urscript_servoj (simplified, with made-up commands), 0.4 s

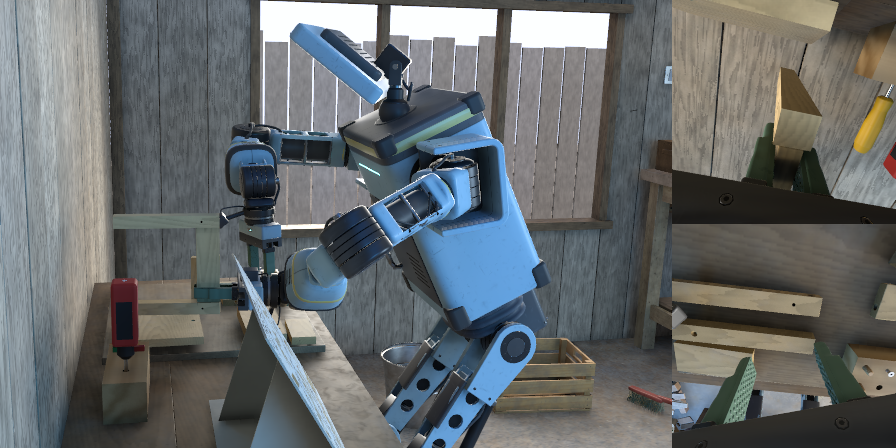R joints 120 9 -98 100 -85 81 -109, 408 34 918, -5 1 -100, 33 -94 -3, 58. L joints 107 44 -124 123 -34 -85 -61, 551 182 934, 100 -9 1, 9 100 0, 15. Torso joints 416. Base. Camera 658 1753 1405, -23 -95 -21, -97 23 2
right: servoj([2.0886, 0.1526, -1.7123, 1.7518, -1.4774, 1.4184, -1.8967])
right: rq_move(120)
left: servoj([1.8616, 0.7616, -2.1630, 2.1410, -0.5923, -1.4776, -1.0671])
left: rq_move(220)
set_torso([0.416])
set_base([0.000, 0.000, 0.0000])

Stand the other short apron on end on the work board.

right: servoj([2.0525, 0.1632, -1.7084, 1.8702, -1.5871, 1.2831, -2.2618])
left: servoj([1.8640, 0.7624, -2.1619, 2.1432, -0.5936, -1.4796, -1.0690])
left: rq_move(254)
set_torso([0.415])
